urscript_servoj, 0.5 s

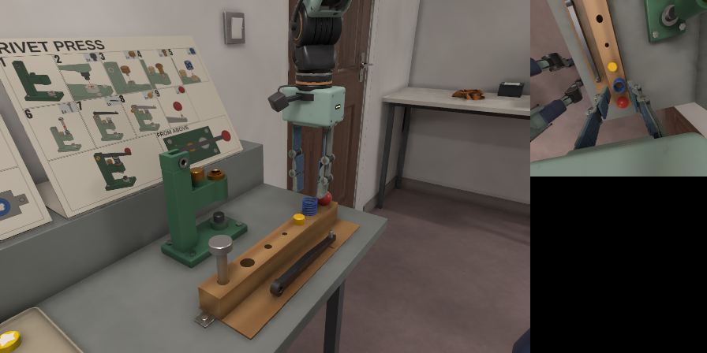R joints -32 47 -45 110 -132 -44 53, 493 -15 108, -1 1 -100, 100 -5 -1, 40. Torso joints 423. Base. Camera 222 540 375, 52 -77 -38, -83 -55 -1
servoj([-0.5664, 0.8219, -0.7788, 1.9151, -2.3028, -0.7742, 0.9220])
rq_move(182)
set_torso([0.423])
set_base([0.000, 0.000, 0.0000])

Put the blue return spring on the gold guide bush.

servoj([-0.5602, 0.8429, -0.7652, 1.9123, -2.2855, -0.7568, 0.9175])
